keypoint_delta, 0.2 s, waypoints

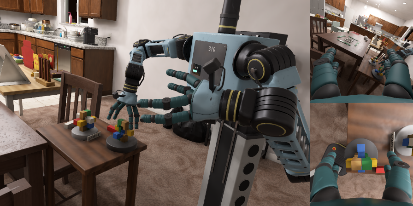R -100 382 907, -14 98 -17, -80 -1 60, 112, tips 18 -66 131, 19 66 131, -19 66 131, -19 -66 131. L 25 126 471, -88 7 47, 42 -36 84, 112, tips 19 66 131, 19 -66 131, -19 -66 131, -19 66 131. Base. Camera 1251, 3 30 95, 99 -11 0

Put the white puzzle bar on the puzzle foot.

R496484503473499504514499493t500512500i500488500m500488500r500512500 L500500500500500500500500500 B500500500
